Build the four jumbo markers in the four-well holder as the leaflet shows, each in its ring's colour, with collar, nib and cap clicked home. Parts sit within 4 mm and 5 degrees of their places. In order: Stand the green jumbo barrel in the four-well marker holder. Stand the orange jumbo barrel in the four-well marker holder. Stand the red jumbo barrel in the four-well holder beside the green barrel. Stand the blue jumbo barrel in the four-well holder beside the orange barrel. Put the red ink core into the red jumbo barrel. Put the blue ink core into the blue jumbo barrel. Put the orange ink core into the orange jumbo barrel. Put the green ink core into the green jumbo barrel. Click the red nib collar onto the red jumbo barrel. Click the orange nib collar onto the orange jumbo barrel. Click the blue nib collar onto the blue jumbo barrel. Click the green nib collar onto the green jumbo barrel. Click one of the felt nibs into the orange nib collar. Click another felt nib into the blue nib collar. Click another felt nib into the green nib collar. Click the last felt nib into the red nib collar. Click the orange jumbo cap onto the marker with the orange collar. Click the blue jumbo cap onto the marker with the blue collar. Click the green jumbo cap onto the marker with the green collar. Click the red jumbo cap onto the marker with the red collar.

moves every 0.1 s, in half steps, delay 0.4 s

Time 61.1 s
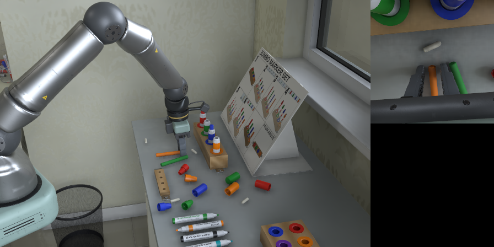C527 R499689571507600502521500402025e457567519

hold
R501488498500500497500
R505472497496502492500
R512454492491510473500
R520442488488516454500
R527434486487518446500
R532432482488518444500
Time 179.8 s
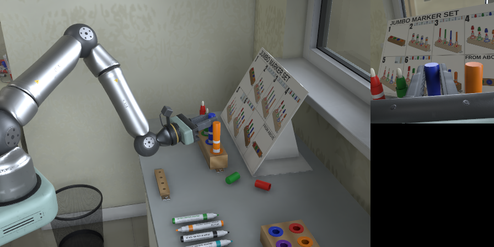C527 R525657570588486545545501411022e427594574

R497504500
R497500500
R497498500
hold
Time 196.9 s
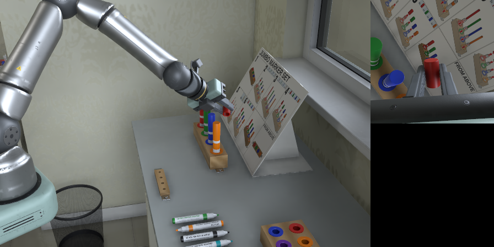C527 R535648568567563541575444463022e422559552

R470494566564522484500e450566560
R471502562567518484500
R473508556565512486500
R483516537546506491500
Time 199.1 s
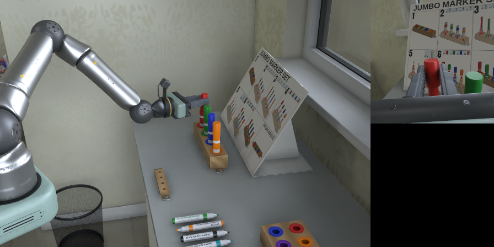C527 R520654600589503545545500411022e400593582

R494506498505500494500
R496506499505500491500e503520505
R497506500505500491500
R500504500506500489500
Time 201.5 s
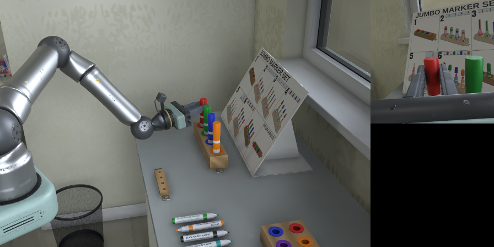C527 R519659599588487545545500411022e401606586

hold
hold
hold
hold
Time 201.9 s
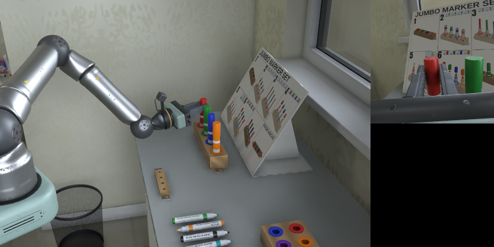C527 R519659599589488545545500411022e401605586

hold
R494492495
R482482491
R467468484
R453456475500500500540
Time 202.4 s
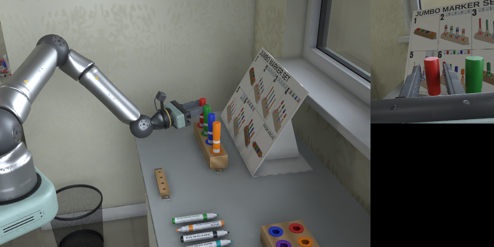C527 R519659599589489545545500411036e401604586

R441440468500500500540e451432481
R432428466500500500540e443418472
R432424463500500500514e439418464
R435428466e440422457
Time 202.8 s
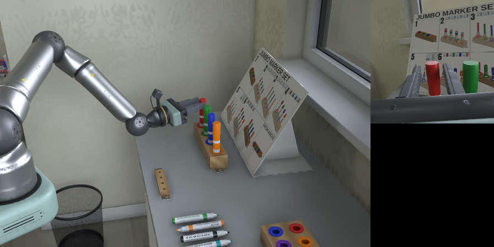C527 R515655597589489545545500411036e397600585

R446438472e450434457
R458452479e460448463
R474472487e478470477
R488486493
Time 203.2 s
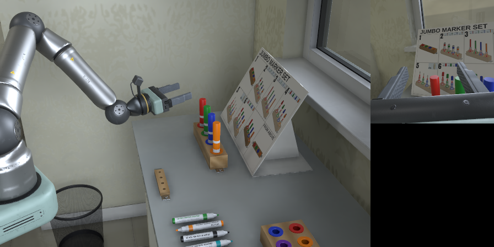C527 R500640590589490545546500411080e385583579

hold
hold
hold
hold
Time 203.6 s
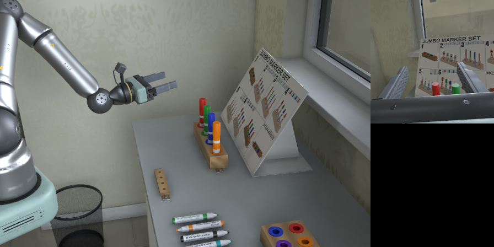C527 R491629585589490545546500411080e376571571

hold
hold
hold
hold
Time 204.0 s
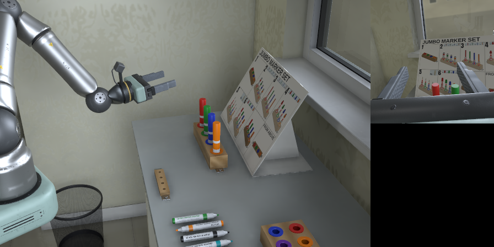C527 R490628584589490545545500411080e375571571

hold
hold
hold
hold
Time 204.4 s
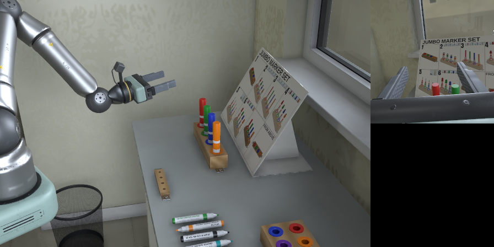C527 R490628584589490545545500411080e375571571

done
